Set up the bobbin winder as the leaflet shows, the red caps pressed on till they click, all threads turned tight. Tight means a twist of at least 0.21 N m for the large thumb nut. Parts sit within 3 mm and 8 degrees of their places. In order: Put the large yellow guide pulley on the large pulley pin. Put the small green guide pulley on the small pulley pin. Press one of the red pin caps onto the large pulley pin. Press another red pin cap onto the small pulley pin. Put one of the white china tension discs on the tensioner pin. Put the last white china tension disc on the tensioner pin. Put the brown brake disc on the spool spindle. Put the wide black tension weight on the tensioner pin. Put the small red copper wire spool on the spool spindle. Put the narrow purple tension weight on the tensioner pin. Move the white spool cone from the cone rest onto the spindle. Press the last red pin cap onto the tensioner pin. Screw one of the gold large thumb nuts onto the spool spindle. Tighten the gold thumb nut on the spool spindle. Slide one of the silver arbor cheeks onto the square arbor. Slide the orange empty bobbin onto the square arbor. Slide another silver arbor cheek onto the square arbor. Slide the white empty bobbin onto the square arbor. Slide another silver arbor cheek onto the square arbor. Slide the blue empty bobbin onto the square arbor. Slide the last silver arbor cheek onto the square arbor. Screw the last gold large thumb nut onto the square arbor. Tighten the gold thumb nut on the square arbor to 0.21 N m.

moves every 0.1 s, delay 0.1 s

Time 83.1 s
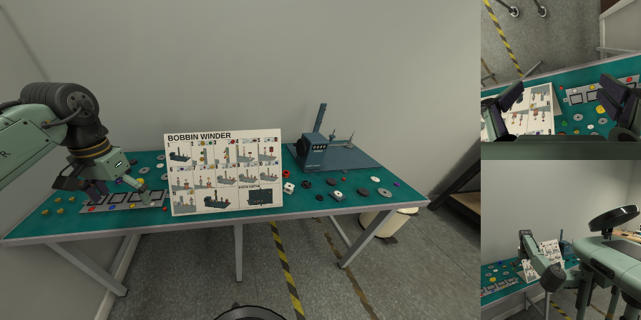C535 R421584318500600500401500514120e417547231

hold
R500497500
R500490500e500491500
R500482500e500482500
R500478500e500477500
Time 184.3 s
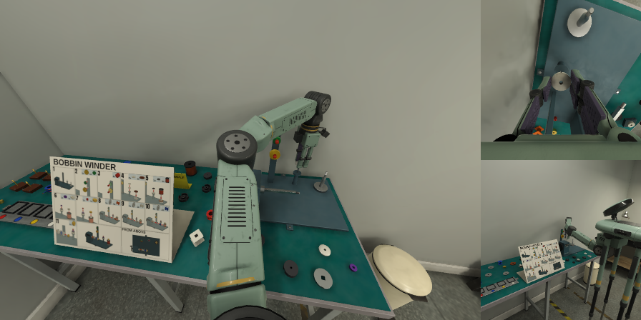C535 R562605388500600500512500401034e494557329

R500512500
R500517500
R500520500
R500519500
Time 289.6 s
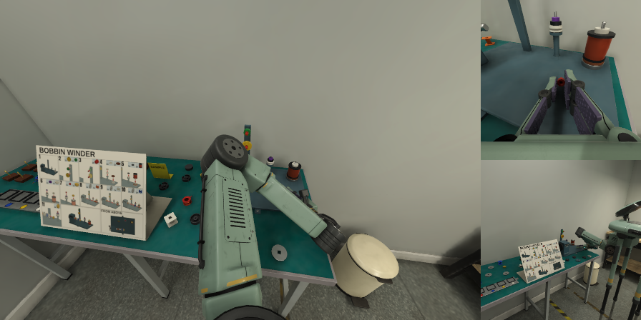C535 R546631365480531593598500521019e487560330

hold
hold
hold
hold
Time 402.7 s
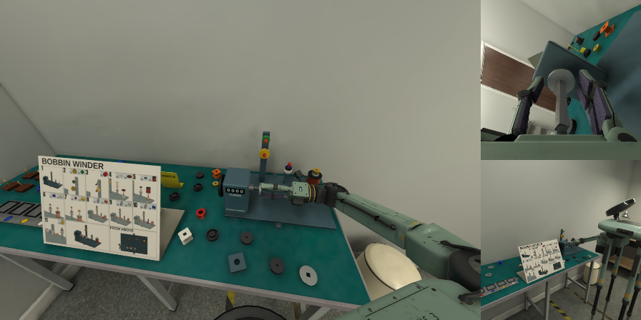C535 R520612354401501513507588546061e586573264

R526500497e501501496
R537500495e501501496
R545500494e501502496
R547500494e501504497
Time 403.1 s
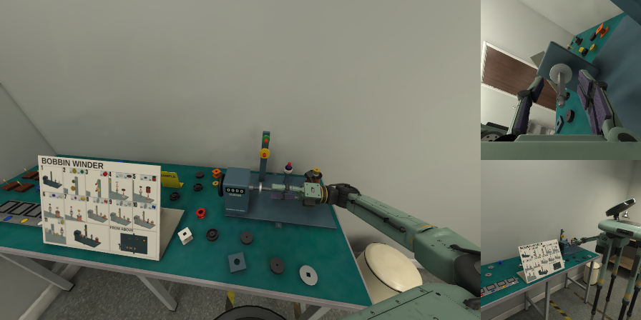C535 R534611352401501513507588546061e587573262

R544497494502499499487e501505501
R540491493504497498500e499499503
R530482492506494495500e498492505
R513472492509491492500e496481506
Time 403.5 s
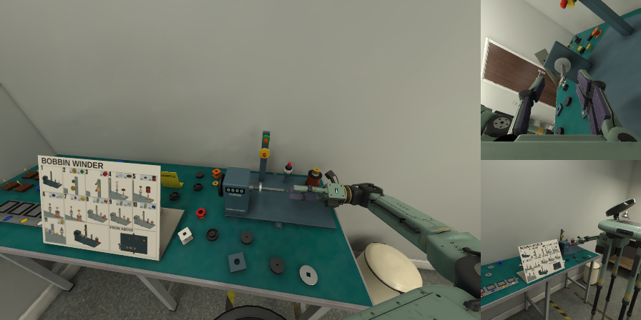C535 R550609349401502511508587549055e587573262

R498465492512488490500
R491463493513487490500
R489465494512488490500
R487468496512488490500
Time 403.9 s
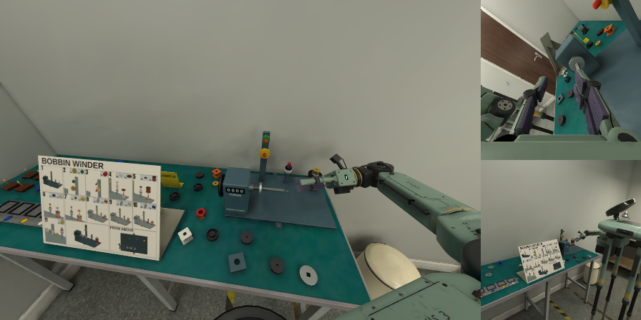C535 R549593346402518495510574566048e584562264

R484472497512488490500e494484506
R480476500512487490500e494488507
R475480501512487489500e495493509
R471484504511488489500e493490511
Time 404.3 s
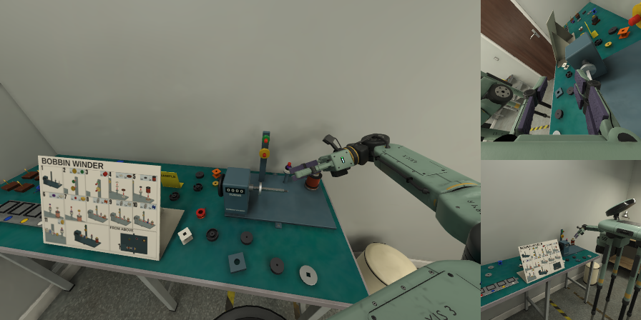C535 R542584345407532484508562578048e582557266

R468489506511489489500e493491513
R464492508511488489500e492494517
R461495510511488489500e490493520
R460497512511488489500e488494524
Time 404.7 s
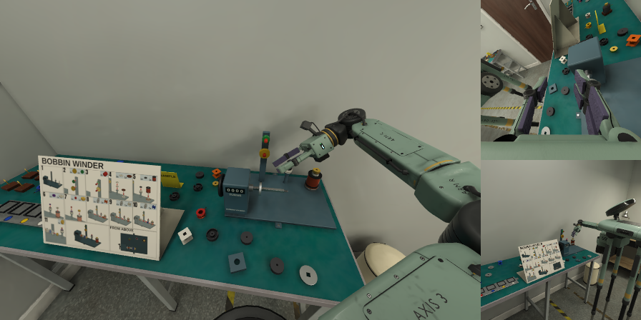C535 R528580348417550475503548588048e579553272

R458498514511488488500e486495527
R458500516511489488500e484496529
R458501518511489489500e481497533
R458502520511488489500e477496534
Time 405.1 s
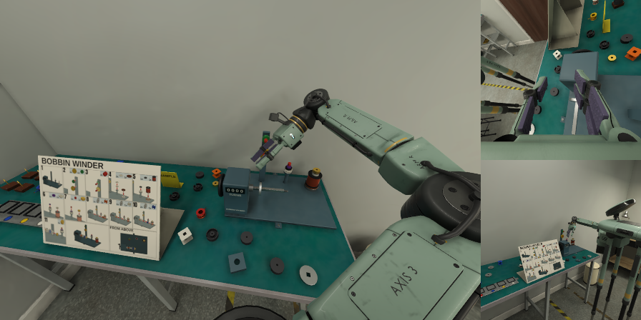C535 R511579354432567471494534594048e573551283

R457504524511488489500e471493537
R457506526511489488500e469499538
R459509527511489488500
R461512528511488489500
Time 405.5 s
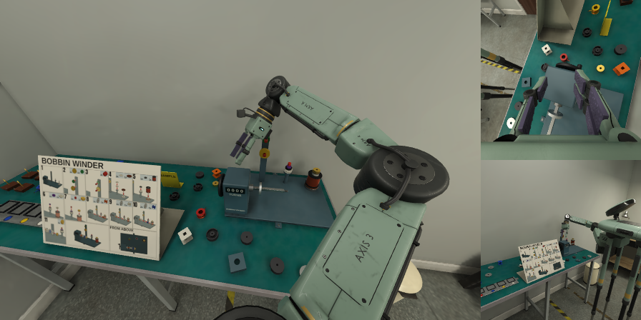C535 R491581365452583473480520596048e558550302

R465516529511488489500
R469519530511488489500
R473523532511488489500
R477527533511487490500
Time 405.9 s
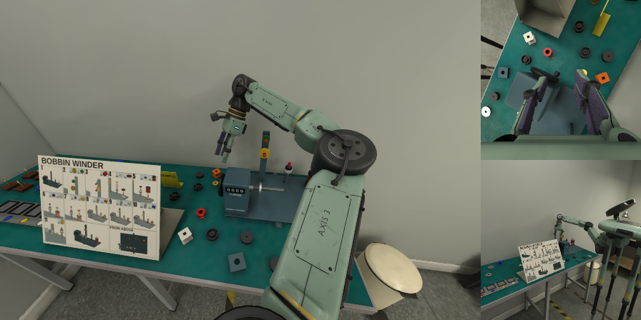C535 R479588376468592478467511594048e546549312

R481531535512487490500
R485535536512487490500
R489538536511487490500
R490541537511486490500
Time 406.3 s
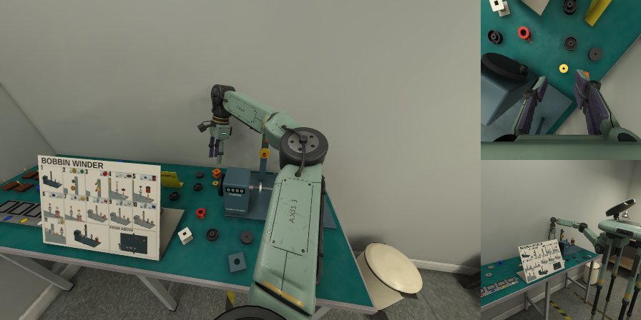C535 R471600391485598488451503587048e531552322

R492540535510487490500
R493542531510488491500
R495537523507492494500
R498529512504496497500
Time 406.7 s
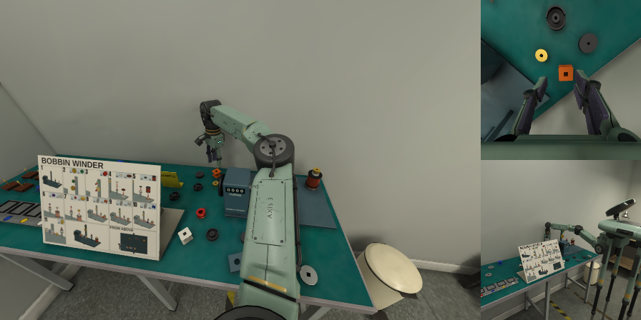C535 R467618405500600500435500576048e516561329

R501519505502498499500
hold
hold
R500500500
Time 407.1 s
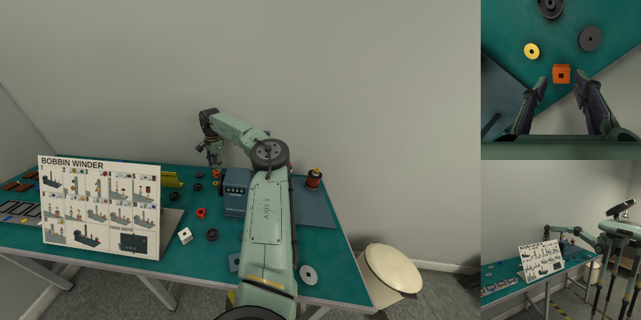C535 R467623406501600502434499575048e516563329

hold
R500503500
R499508500500501500500
R499513500
R499516500
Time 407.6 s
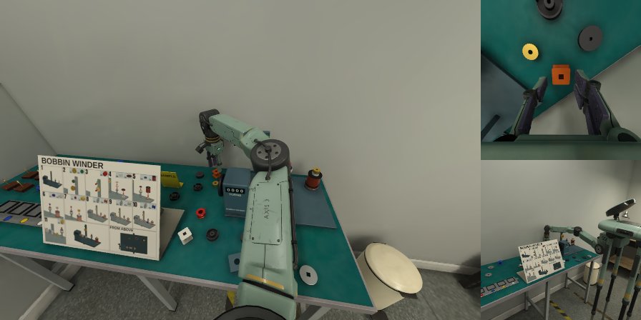C535 R467625406500600502435499576048e516563330

R500514500
R500510500
R500506500
hold
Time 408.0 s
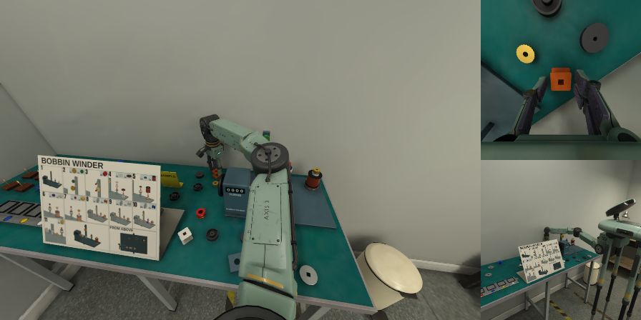C535 R466630406501600502435499576048e517566330

hold
R499500500500500500483
hold
R500500500
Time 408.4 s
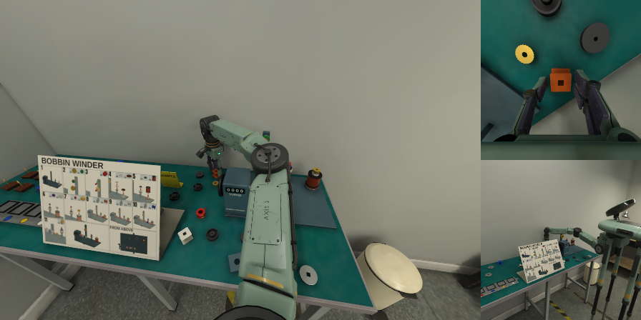C535 R466631406501600502435499576047e517566330

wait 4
R500500500500500500495
hold
hold
hold
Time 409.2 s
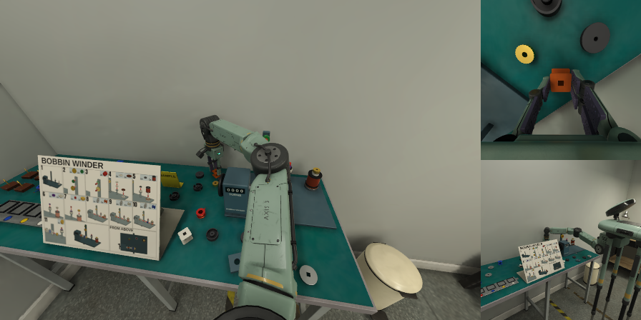C535 R466631406501600502435499576035e517566330

hold
R500491500
R500480500
R501465499e497480496
R504456496
R512453489499501502500
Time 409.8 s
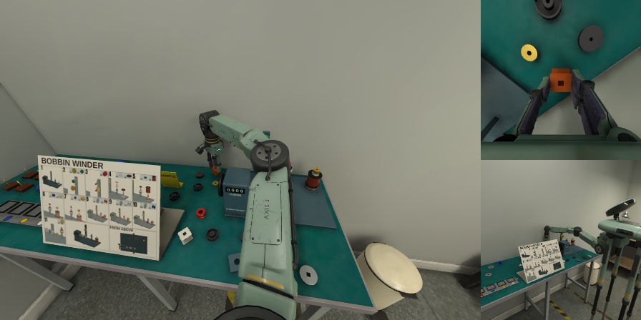C535 R467621406500600502435499576035e516559328

R521457482498502504500
R529463475498502505500
R534468470498502505500
R536471468497503506500e549492475
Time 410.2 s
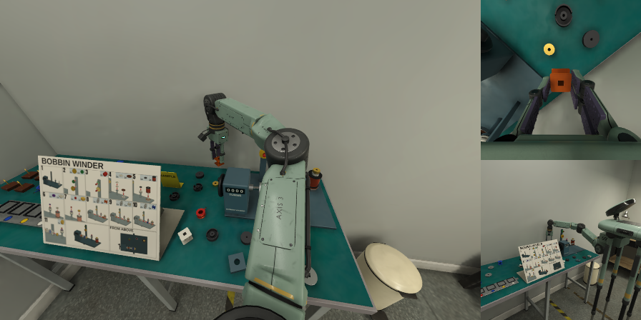C535 R476604398495600501436496577035e531550321

R536473468497503506500e545498477
R536473469497502506500
R537472468497502506500
R537471468497503506500
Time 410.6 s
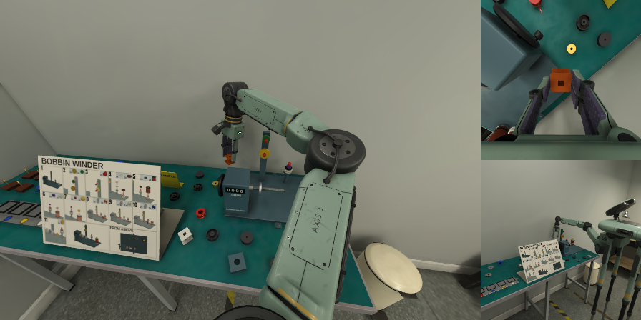C535 R490592385487599499440493579035e549548309

R536473468497503506500
R536472468497502506500
R536472468497502506500
R537472468497503506500
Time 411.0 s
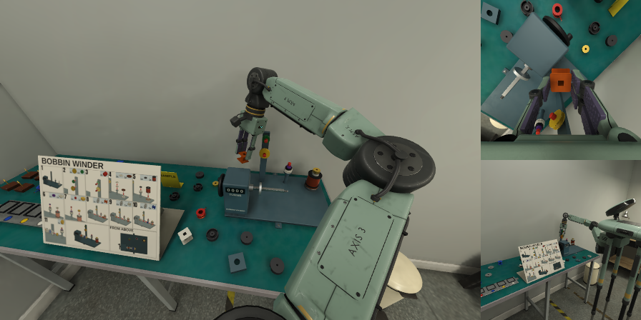C535 R505581372479598497443490582035e562546296

R537472468497503506500
R536472469498502506500e519495467
R536472469498502506500
R534473470498502505500
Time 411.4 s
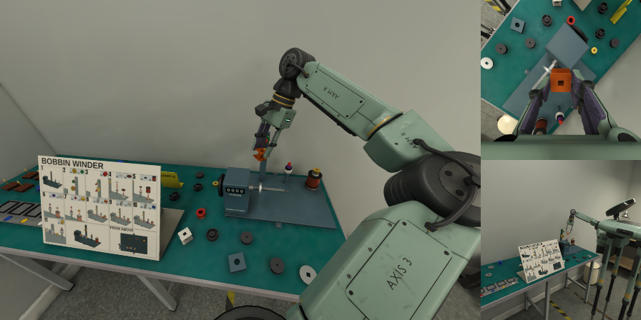C535 R518570360471596495447488584035e569544285

R531476472497502505500
R524482479498502504500
R516488486498501503500
R508494494
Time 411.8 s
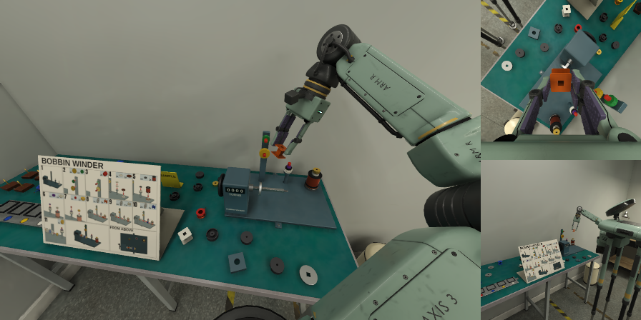C535 R531560348464593494451486586035e574544274

R503498498
hold
hold
R501502500500501501500
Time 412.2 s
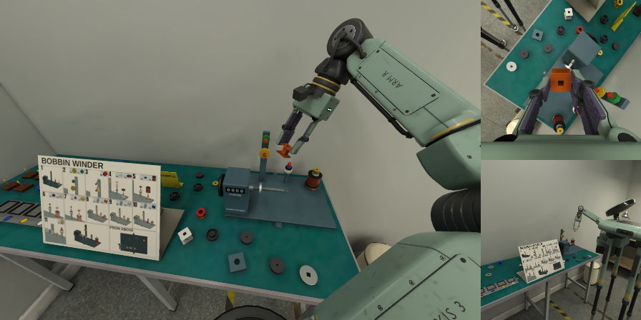C535 R532559347463593493450487586035e574544274

R505509501498502504500e504504497
R514520502495504509500e508512495
R522532502491507516500e514525494
R527542502488510523500e518536493
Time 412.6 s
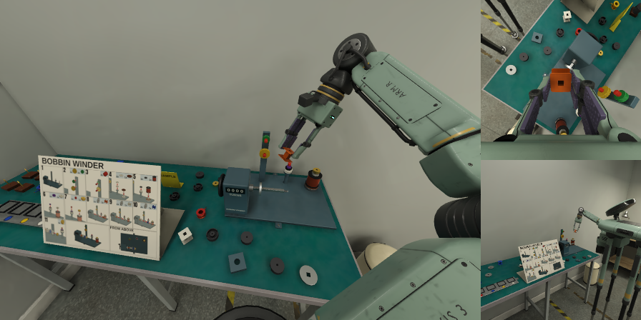C535 R537566348452587489457487589035e577549272

R530547501485513529500e519544492
R531549501485515532500e518550489
R530550501487516534500e517556487
R527548500490516534500e513554482
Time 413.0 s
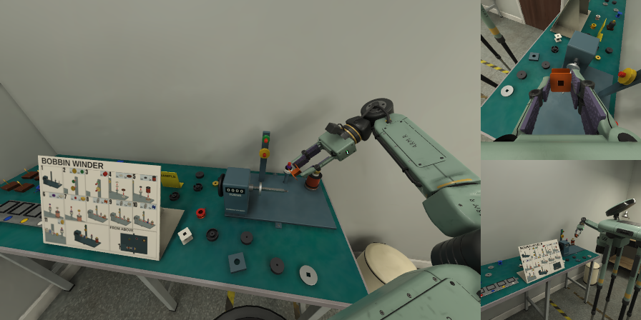C535 R548584348421560487478492597035e583564269

R526548499492517533500
R524545500494516529500e506553481
R521540500496514524500e502543483
R517536499498512519500e500533485
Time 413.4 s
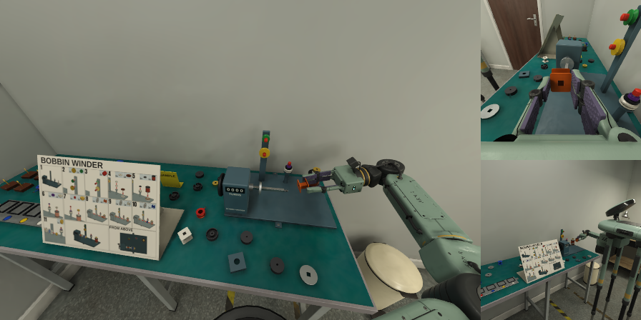C535 R559605348401514505505498600035e588591260

R512528499499509513500e499526488
R507516499500505507500e499515493
R502506499500502502500e500505498
hold
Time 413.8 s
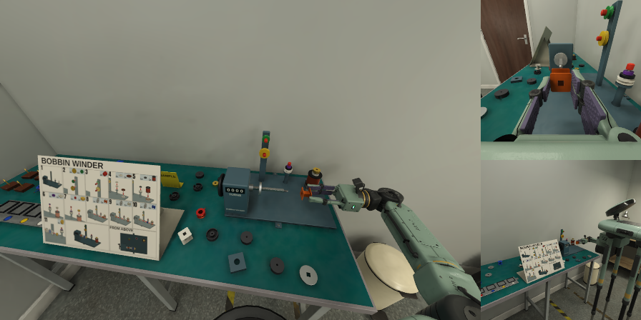C535 R563613348401501514514500599035e587598257

R500500500500500500500
hold
R499500500
R492498501
R483497503
